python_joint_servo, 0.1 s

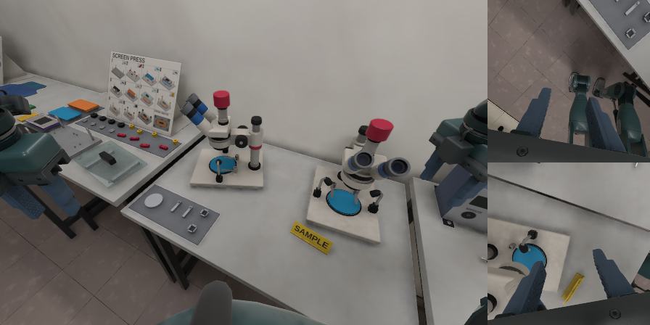R joints 124 89 -111 119 -87 103 -58, 339 -423 1005, 1 -8 -100, -100 5 -1, 59. L joints 131 66 -114 126 112 -92 56, 340 261 1041, 0 -1 -100, -2 -100 1, 44. Torso joints 366. Base. Camera 113 -10 1302, 75 -9 -65, -12 -99 0
right.servo_j([2.169, 1.552, -1.931, 2.072, -1.517, 1.806, -1.010])
right.gripper.move(0.059)
left.servo_j([2.291, 1.151, -1.984, 2.205, 1.948, -1.606, 0.981])
left.gripper.move(0.044)
torso.move(0.366)
base.move(0.000, 0.000, 0.000)

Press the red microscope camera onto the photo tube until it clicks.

right.servo_j([2.117, 1.715, -1.977, 2.139, -1.600, 1.742, -1.092])
left.servo_j([2.292, 1.151, -1.984, 2.205, 1.948, -1.607, 0.982])
